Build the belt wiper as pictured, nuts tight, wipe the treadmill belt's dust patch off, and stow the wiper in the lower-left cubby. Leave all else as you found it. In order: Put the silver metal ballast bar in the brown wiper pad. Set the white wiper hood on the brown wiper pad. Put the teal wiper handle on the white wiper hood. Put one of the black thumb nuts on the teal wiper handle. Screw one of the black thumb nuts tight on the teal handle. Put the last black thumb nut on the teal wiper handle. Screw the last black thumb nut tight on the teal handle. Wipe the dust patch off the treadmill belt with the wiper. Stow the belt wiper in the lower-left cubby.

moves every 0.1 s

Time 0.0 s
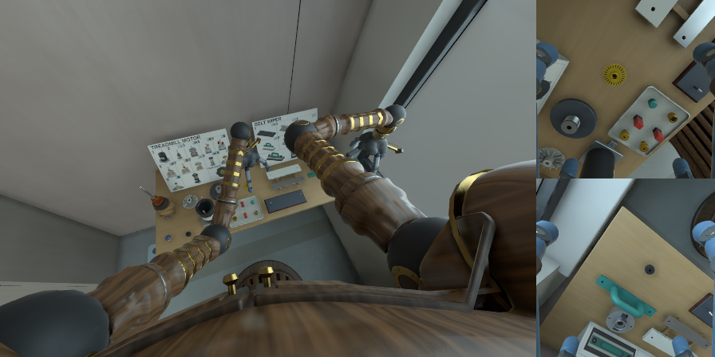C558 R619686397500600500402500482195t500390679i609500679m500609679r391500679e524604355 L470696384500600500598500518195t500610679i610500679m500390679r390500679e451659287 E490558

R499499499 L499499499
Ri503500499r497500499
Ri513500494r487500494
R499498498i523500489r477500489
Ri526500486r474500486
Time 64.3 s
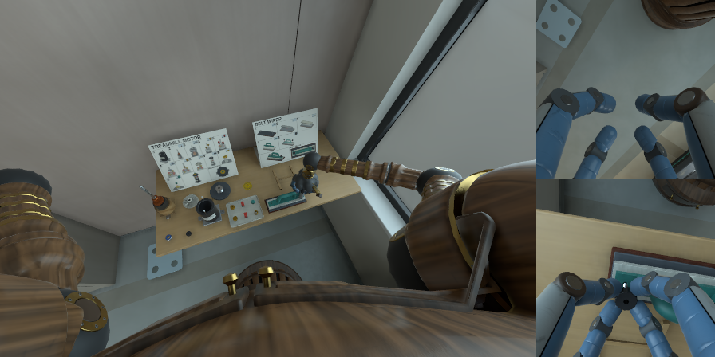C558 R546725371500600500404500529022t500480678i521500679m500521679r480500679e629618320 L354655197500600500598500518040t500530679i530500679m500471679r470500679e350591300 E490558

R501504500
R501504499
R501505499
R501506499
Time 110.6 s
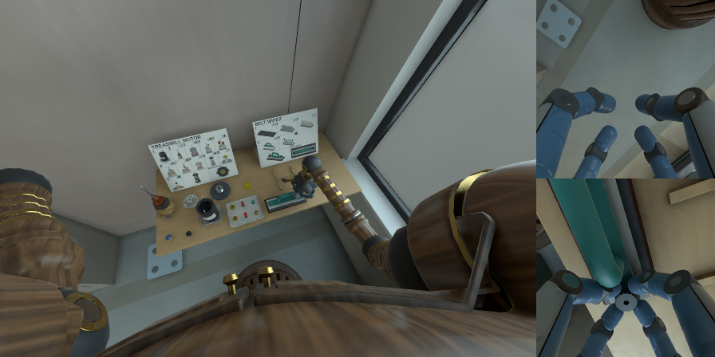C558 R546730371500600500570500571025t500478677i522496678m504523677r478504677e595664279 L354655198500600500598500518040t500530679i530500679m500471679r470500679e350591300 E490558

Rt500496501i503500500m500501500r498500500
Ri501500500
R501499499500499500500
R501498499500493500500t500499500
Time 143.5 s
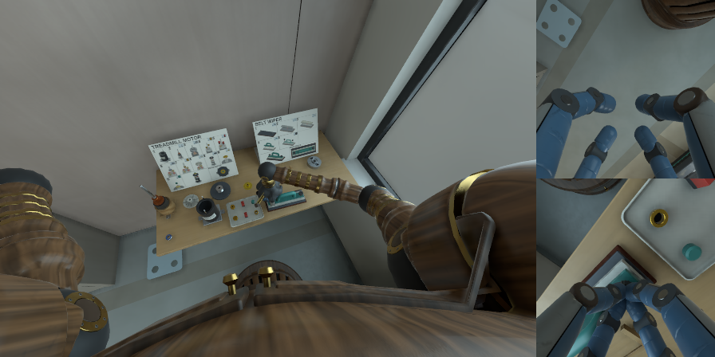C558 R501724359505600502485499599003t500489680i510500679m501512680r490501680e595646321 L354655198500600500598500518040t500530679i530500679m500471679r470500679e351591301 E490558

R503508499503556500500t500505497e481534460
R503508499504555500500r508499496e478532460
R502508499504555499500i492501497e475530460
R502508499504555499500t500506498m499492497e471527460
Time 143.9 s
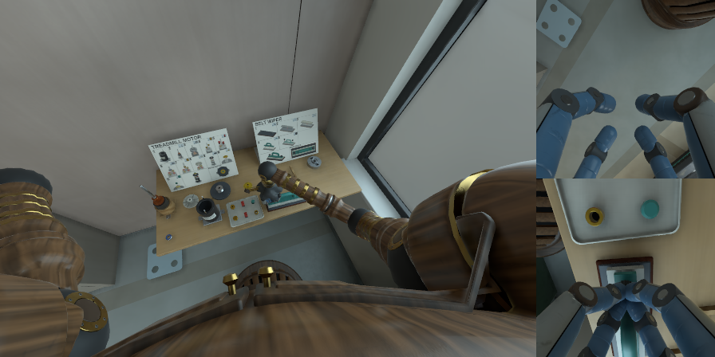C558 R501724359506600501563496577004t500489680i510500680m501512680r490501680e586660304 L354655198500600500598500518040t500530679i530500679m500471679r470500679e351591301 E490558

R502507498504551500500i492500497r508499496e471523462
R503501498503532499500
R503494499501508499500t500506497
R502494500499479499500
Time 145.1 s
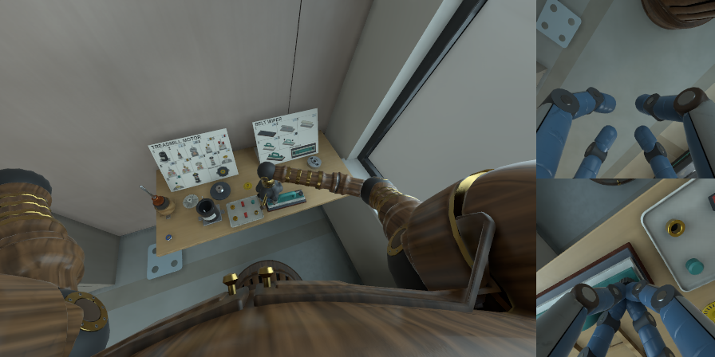C558 R502723359507600503442502581003t500489680i511500681m501512681r489501681e596641326 L354655197500600500598500518040t500530679i530500679m500471679r470500679e350591300 E490558

R501499499495445499500i492501496
R501499499496445500500t500505497r508500496
R501499500496446500500e497463531
R501499499496446499500
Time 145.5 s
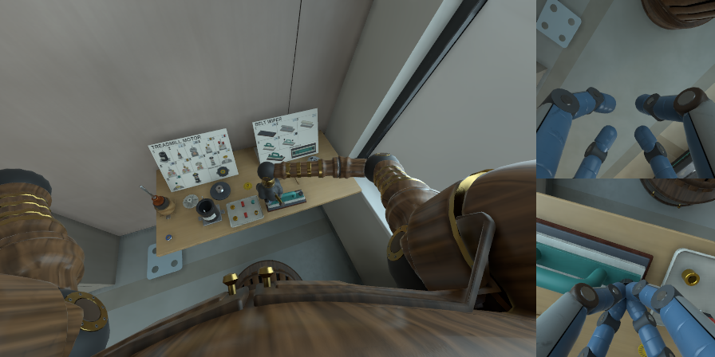C558 R501723358507600503401507511004t500489680i511500681m501512681r489501681e596625340 L354655197500600500598500518040t500530679i530500679m500471679r470500679e350592299 E490558

R501499499496446499500i493501496
R501499499495446499500t500505497m499492496
R501499500495446499500e487466525
R501499500496447499500
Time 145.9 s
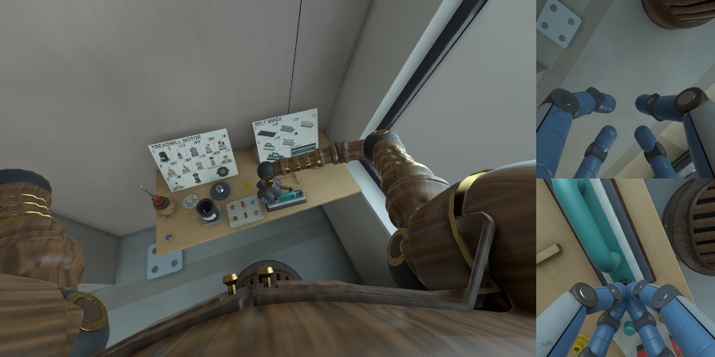C558 R502723358507600502426507433004t500489680i511500681m501512681r490501681e592610352 L354655197500600500598500518040t500530679i530500679m500471679r470500679e350591299 E490558

R501499499496449500500m498493496
R501499499496449500500i493502496r507499496e484471517
R501499499496448499500
R501499499496448499500
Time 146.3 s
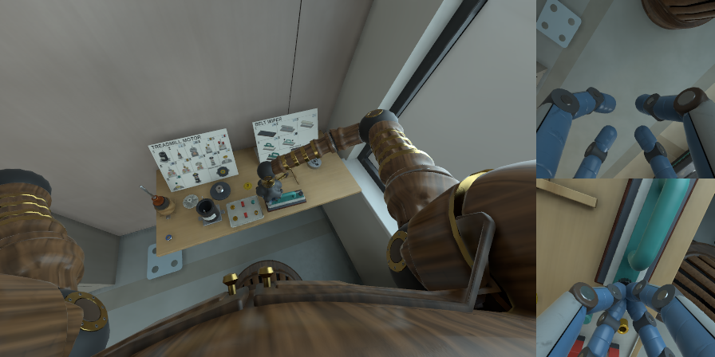C558 R501723358507600502496502400004t500489680i511501680m500512680r489501681e585597360 L354655197500600500598500518040t500530679i530500679m500471679r470500679e350591299 E490558

R501500499496449499500t500504497m499493496
R502500499497449500500i494502496e480474512
R502499499497449500500r507499496
R501498500496448499500
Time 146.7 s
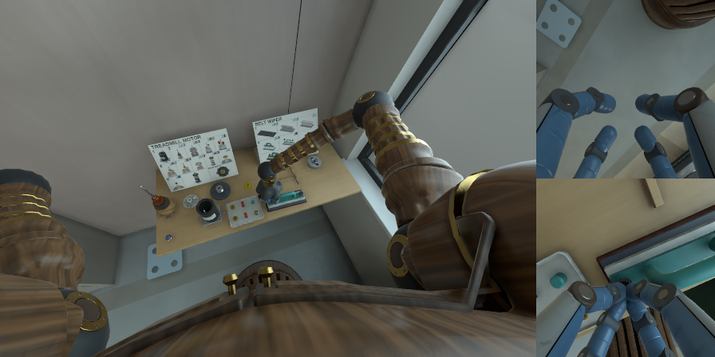C558 R502723358507600502568497427004t500489679i511501680m500512680r490500680e576585365 L354655197500600500598500518040t500530679i530500679m500471679r470500679e350591299 E490558

R501499499496448499500
R501499499496449499500i494501497m498494496
R501499499496449499500e475479506
R501499499497459500500
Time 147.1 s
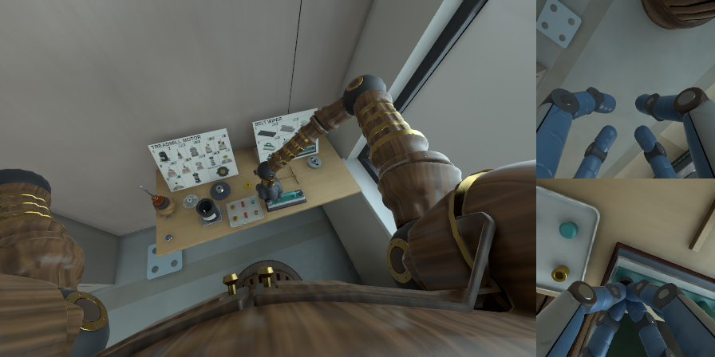C558 R501723358507600502600493495004t500489679i511500680m500512680r490501680e566575368 L355655197500600500598500518040t500530679i530500679m500471679r470500679e350591299 E490558

R501500499499479500500r506499496
hold
hold
R502499499m499494497
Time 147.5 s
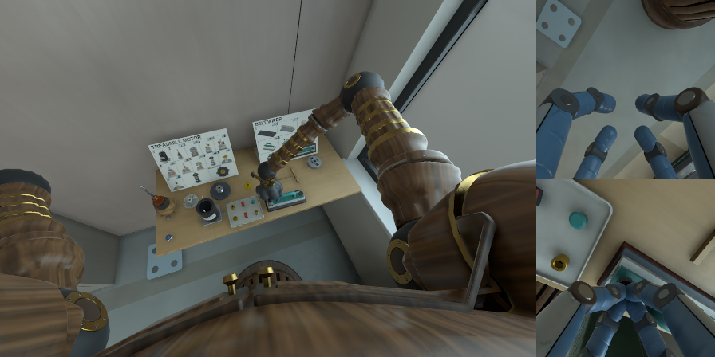C558 R502723358507600502600493506004t500489679i511501680m500512680r489500680e564573368 L355655197500600500598500518040t500530679i530500679m500471679r470500679e350591299 E490558

R501503499t500503498
R501511499
R501513499500510500500
R502509500502531501500t500504498r506499497
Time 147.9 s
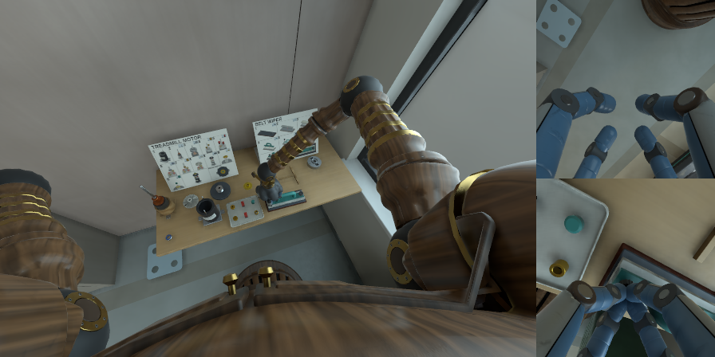C558 R501725359507600502600493494004t500489679i510501679m500513680r490501679e565576369 L355655197500600500598500518040t500530679i530500679m500471679r470500679e351592300 E490558

R502509500503546501500i494500497m499493496r507499497e518525494
R503508500503551501500i493500497e518527493
R503508500504552501500t500505499m499492497e520530491
R503508500504552500500e520530490
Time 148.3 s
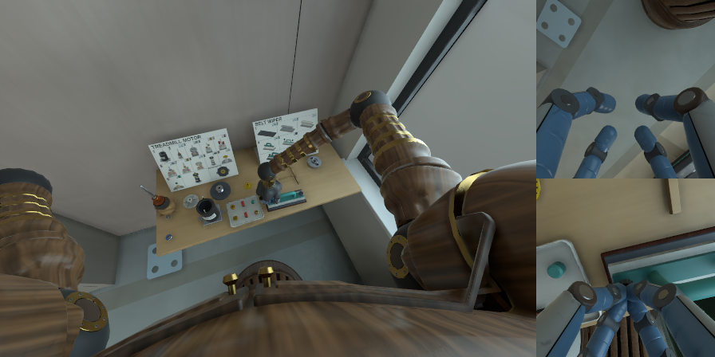C558 R501725359506600502567497426003t500490679i511501680m500513680r490501679e574585366 L355655198500600500598500518040t500530679i530500679m500471679r470500679e351592300 E490558

R503508500503552500500t500505498r507499497e519532488
R503509499504553501500i492499496m500492496r508499497e518532487
R503509499504553501500
R504509500504553500500t500506497i491500496m499492496
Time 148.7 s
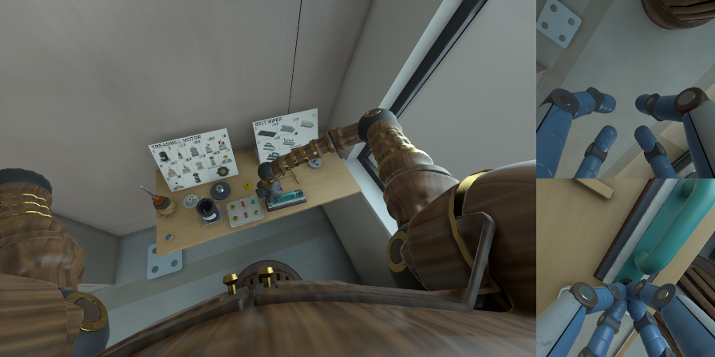C558 R501725359506600502494502400003t500489680i511500680m501512680r491501679e584596361 L355655198500600500598500518040t500530679i530500679m500471679r470500679e351592300 E490558

R504509500504554500500i491500496
R504509499504555500500e512535481
R504509499504555500500m499492497
R503509499504555500500
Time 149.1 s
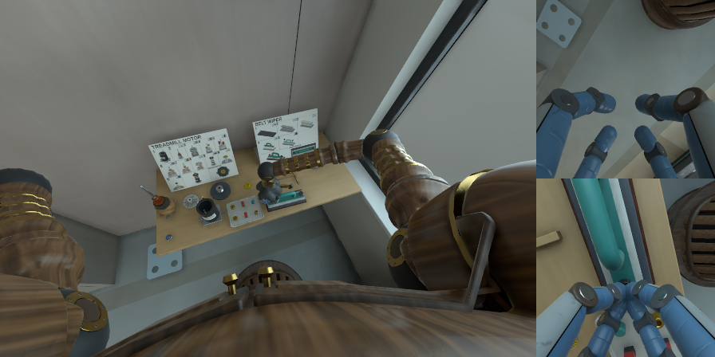C558 R501725359506600502423505437003t500489680i510500680m501512680r491501680e591610353 L355655198500600500598500518040t500530679i530500679m500471679r470500679e351592300 E490558

R503509499504555500500
R504509499504555500500t500507497
R504509499504555500500e504536473
R504509499504555500500e501535472
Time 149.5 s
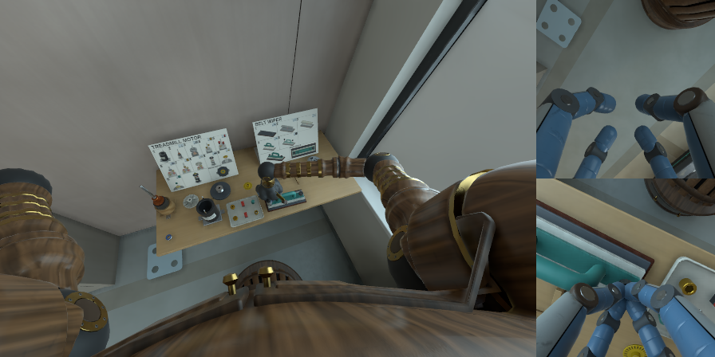C558 R501725359505600502401505515003t500488681i510499680m501511680r490500680e596625341 L354655198500600500598500518040t500530679i530500679m500471679r470500679e351592300 E490558

R503509499503554500500t500507496i493501496r508499496e499537469
R503509498503554500500t500506496i493502496e496538466
R503509498504555499500e493538465
R503509498504555499500i494502497e489537464
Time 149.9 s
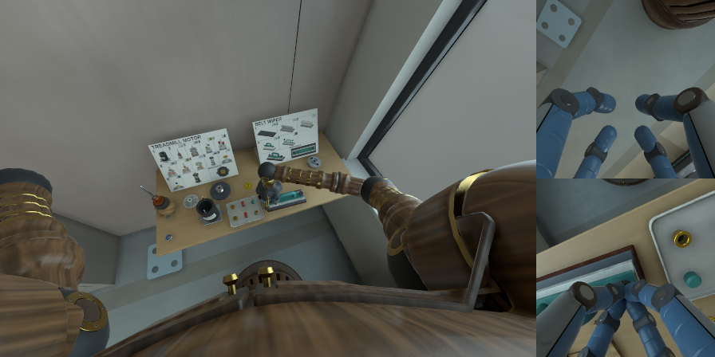C558 R501725359505600502444501583004t500488680i510499680m501511680r490500680e596640327 L354655198500600500598500518040t500530679i530500679m500471679r470500679e350591300 E490558

R503509499503555500500t500506497m499494496r507500496e487535462
R503509499503555500500i494503497e483534461
R503508499503555499500e479533461
R503508499503555499500t500505497i495503497m499493497e476531460
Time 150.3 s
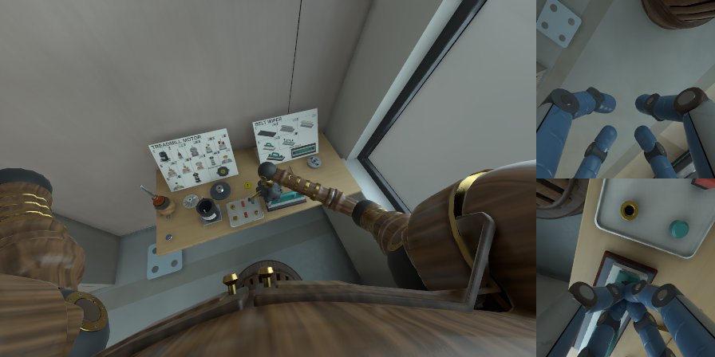C558 R501725359505600501523498597004t500488680i510500679m501512680r490501680e590655310 L354655198500600500598500518040t500530679i530500679m500471679r470500679e351592301 E490558

R503508499504555500500e474528460
R503508499504555500500m498493496e471526459
R503507498504551499500t500504497i495503497e470522463
R503500498502532499500m498494496
